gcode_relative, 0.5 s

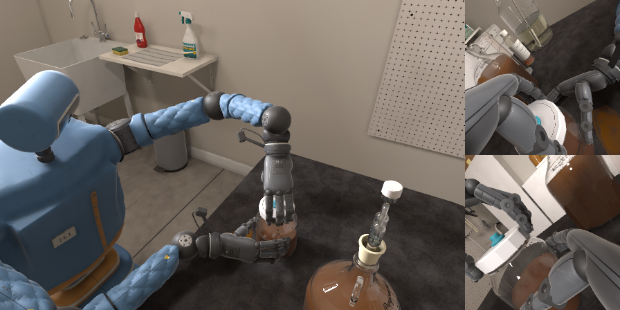R 675 233 76, 26 95 -18, 97 -26 3, 94, tips 17 -2 125, 29 109 120, 6 108 125, -18 104 121. L 675 244 155, 0 1 -100, -54 84 1, 77, tips 21 1 124, 27 -89 126, 6 -96 124, -17 -92 121. Camera 901 -296 722, -44 69 -57, 85 52 -2

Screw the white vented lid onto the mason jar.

T1 G91 G1 X0.0 Y0.0 Z0.0 A0.0 B0.0 C0.0 S79.1
T2 G91 G1 X0.0 Y0.0 Z0.0 A0.0 B0.0 C0.0 S62.4
